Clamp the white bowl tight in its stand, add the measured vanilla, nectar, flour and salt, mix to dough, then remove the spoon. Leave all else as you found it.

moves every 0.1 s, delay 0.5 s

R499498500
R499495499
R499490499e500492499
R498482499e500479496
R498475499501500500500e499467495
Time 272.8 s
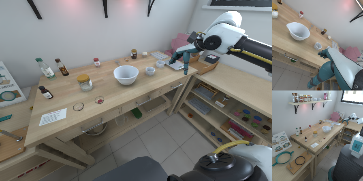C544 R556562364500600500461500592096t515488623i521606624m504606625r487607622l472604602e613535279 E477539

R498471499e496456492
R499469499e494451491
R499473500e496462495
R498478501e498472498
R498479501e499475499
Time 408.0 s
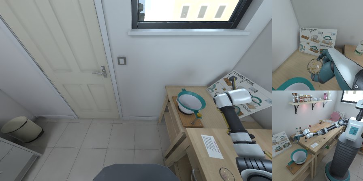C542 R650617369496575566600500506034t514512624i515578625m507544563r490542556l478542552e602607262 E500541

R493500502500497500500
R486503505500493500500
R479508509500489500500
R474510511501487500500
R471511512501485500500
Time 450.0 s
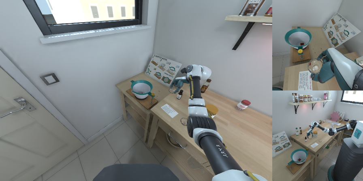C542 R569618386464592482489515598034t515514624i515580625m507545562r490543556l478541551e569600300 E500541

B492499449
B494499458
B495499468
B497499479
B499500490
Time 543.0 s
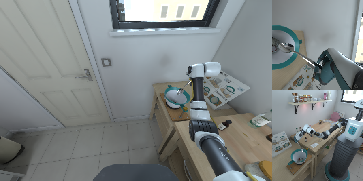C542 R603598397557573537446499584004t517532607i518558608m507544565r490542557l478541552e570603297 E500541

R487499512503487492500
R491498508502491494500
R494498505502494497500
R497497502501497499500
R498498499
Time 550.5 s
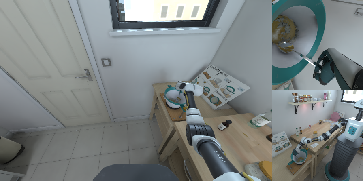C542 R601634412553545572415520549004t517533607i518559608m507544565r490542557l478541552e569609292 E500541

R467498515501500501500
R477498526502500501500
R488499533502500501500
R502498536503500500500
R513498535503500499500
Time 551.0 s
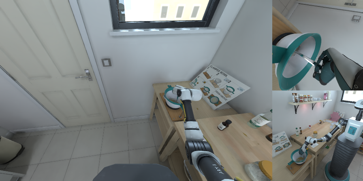C542 R588634399552549570415521549004t517533607i518559608m507544565r490542557l478541552e565621281 E500541

R525497528503500499500
R532495521503500498500
R536494507
R535495494501500498500
R524498477499499499500
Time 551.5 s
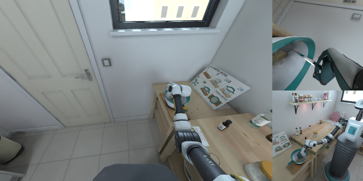C542 R579634413551548571415518549004t517533607i518559608m507544565r490542557l478541552e556614292 E500541

R512501463498499499500
R498501459497500500500
R485499465497501500500
R472498478498500501500
R466499491499500502500
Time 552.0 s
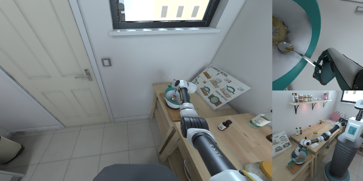C542 R595633421553544572415518550004t517533607i518559608m507544565r490542557l478541552e563602300 E500541

R472499499
R485499501
hold
hold
hold
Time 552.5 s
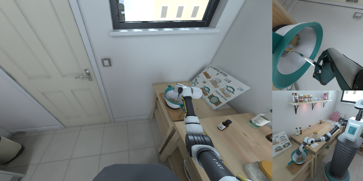C542 R593634405552547571415520549004t517533607i518559608m507544565r490542557l478541552e566617286 E500541

hold
hold
hold
hold
hold
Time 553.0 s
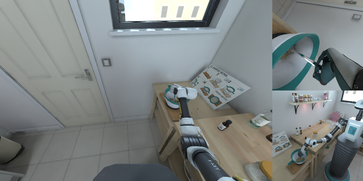C542 R586635405552548571415519549004t517533607i518559608m507544565r490542557l478541552e562619285 E500541

hold
hold
hold
hold
hold
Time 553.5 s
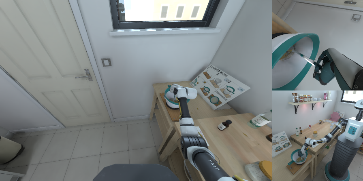C542 R586635405552548571415519549004t517533607i518559608m507544565r490542557l478541552e562619285 E500541

hold
hold
hold
Rt500502499i501494497
hold
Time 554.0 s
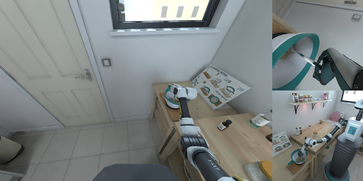C542 R586635405552548571415519549004t517533607i518559608m507544565r490542557l478541552e562619285 E500541

hold
hold
hold
hold
hold
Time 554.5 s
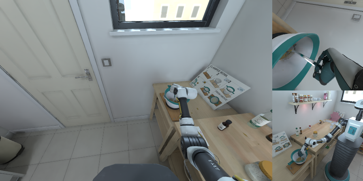C542 R586635405552548571415519549004t517533607i518559608m507544565r490542557l478541552e562619285 E500541

hold
hold
hold
hold
hold
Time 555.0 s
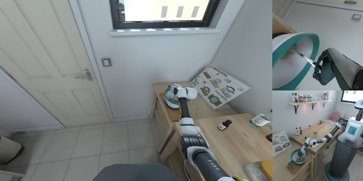C542 R586635405552548571415519549004t518532607i518558608m507544565r490542557l478541552e562619285 E500541

hold
hold
hold
hold
hold
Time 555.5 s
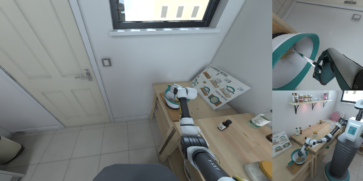C542 R586635405552548571415519549004t518532607i518558608m507544565r490542557l478541552e562619285 E500541

hold
hold
hold
hold
hold
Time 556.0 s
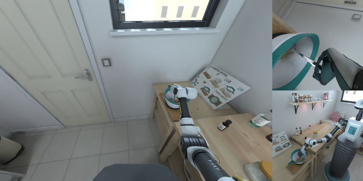C542 R586635405552548571415519549004t518532607i518558608m507544565r490542557l478541552e562619285 E500541

hold
hold
hold
hold
hold
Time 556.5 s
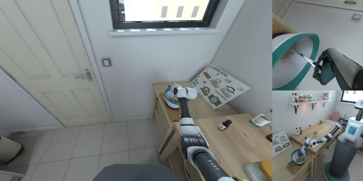C542 R586635405552548571415519549004t518532607i518558608m507544565r490542557l478541552e562619285 E500541

hold
hold
hold
hold
hold
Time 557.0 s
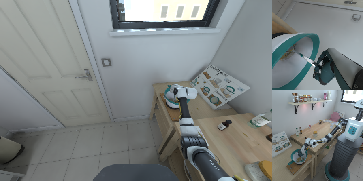C542 R586635405552548571415519549004t518532607i518558608m507544565r490542557l478541552e562619285 E500541

R493497511
R489497522501500500500
R496497528502500500500
R510498525502500500500
R524497514502500499500
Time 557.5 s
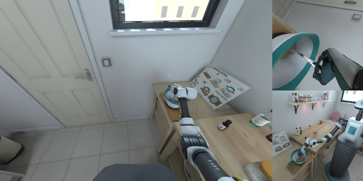C542 R586635405552548571415519549004t518532607i518558608m507544565r490542557l478541552e562619285 E500541

R529497500
R522498485500500499500
R509497475499500499500
R496498474498500499500
R488498479498500500500
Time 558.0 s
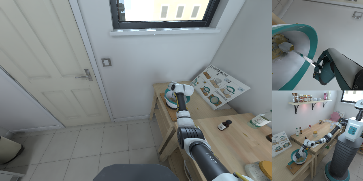C542 R586635415552547571415518549004t518532607i518558608m507544565r490542557l478541552e560611294 E500541

R482498490499500501500
R479499499
R481498508
R487497515501500500500
R497497518
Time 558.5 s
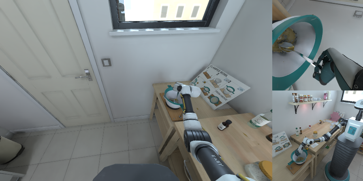C542 R594634409552547571415520549004t518532607i518558608m507544565r490542557l478541552e565614289 E500541

R507498516502500500500
R516497508
R520497500501500499500
R521497491500500499500
R518498484499500499500
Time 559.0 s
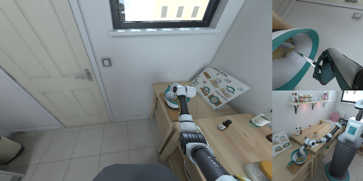C542 R586634410552548571415519549004t518532607i518558608m507544565r490542557l478541552e561615290 E500541

R509498477
R496498474498500500500
R482499478
R472498487498500501500
R468499501
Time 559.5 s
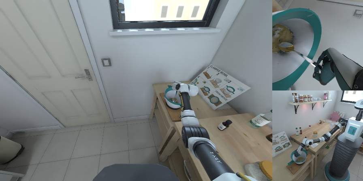C542 R593634413552546572415519549004t518532607i518558608m507544565r490542557l478541552e564611293 E500541

R471498513501500501500
R481498523
R493497528502500500500
R507496527502500500500
R518497520502500500500
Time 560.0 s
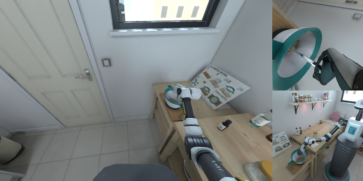C542 R590635404552548570415520549004t518532607i518558608m507544565r490542557l478541552e565618285 E500541

R527497509502500499500
R531497498501500498500
R530497490
R527496484500500499500
R517498475499500499500
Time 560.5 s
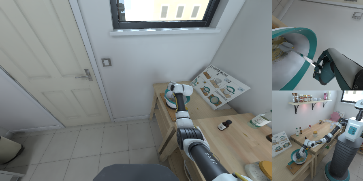C542 R584634414552547571415519549004t518532607i518558608m507544565r490542557l478541552e559612294 E500541

R503498467498500499500
R487499465497500500500
R475498469497500501500
R466498479498500502500
R461497490499500502500
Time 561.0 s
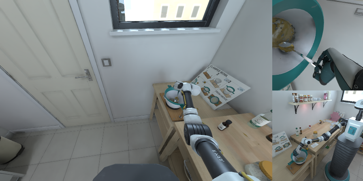C542 R598634414553545572415519550004t518532607i518558608m507544565r490542557l478541552e567608294 E500541

R463497504
R467497515500500501500
R478498526501501501500
R488499533502500501500
R502499536503500500500
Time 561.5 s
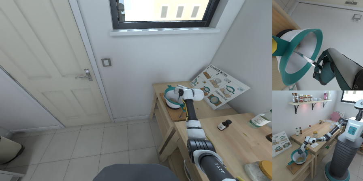C542 R592634400552549570415521549004t518532607i518558608m507544565r490542557l478541552e568620281 E500541

R513498535504500499500
R525496528
R532495520502500498500
R536494507502500498500
R536495495
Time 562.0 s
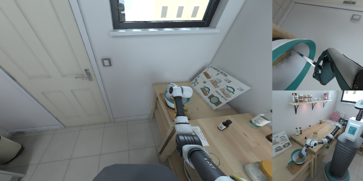C542 R579634409551549570415518549004t518532607i518558608m507544565r490542557l478541552e557617289 E500541

R530497481500499499500
R521499472499499499500
R509501464498500499500
R498500461497500499500
R484500463497500500500
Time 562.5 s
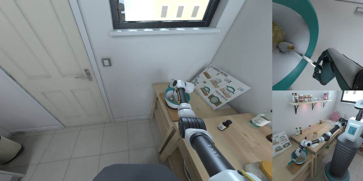C542 R591634422552545572415518550004t518532607i518558608m507544565r490542557l478541552e561602301 E500541

R474498469497500501500
R465498479498501502500
R462497490498501502500
R463497503
R468497515500500501500
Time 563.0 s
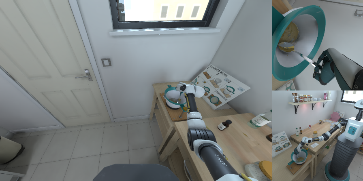C542 R600634408553546572415520549004t518532607i518558608m507544565r490542557l478541552e570613289 E500541

R477499526502500501500
R487499533503500501500
R501499536503500500500
R513497536503500499500
R525496529503500499500
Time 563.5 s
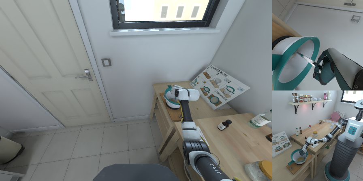C542 R585634400552550569415520549004t518532607i518558608m507544565r490542557l478541552e562621282 E500541

R533495520503500498500
R537495506
R535495494t499503497i501495497
R524497477499499499500
R512500463498499499500
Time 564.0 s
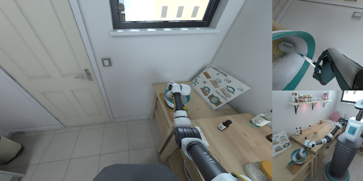C542 R581634416552547571415518550004t518532607i518558608m507544565r490542557l478541552e556611295 E500541

R498502459497500499500
R484500465497500500500
R472498477498500501500
R466499491499501502500
R469499506
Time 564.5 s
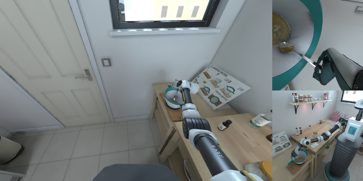C542 R597633419552545572415518550004t517532607i518559608m507544565r490542557l478541552e565604298 E500541

R475498519501500501500
R489497526
R504497527502500500500
R519497519502500499500
R528497507
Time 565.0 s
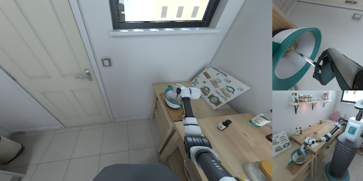C542 R589634405552548571415520549004t517533607i518559608m507544565r490542557l478541552e564618286 E500541

R525497499501500499500
R513497497
R502497498
hold
hold
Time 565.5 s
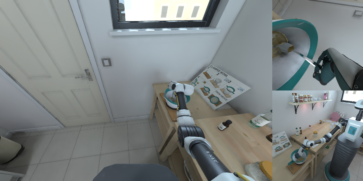C542 R587634416552547572415518550004t517533607i518559608m507544565r490542557l478541552e560610295 E500541

hold
hold
R500498498
hold
hold
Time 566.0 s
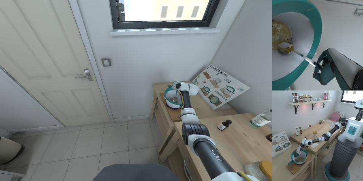C542 R593634416552546572415519550004t517533607i518559608m507544565r490542557l478541552e564608296 E500541

hold
hold
R501498487499500500500
R501498477
R497499473498500500500
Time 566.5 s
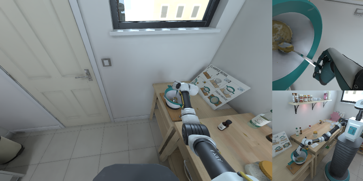C542 R594634416552546572415519550004t517533607i518559608m507544565r490542557l478541552e564608295 E500541

R489498479
R482498489499500500500
R478499499
R480498509500500501500
R487498515
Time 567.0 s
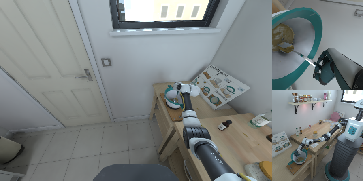C542 R594634411552546571415519550004t517533607i518559608m507544565r490542557l478541552e566612291 E500541

R498497517501500500500
R508497516502500499500
R516497509
R520497500
R521497491500500499500
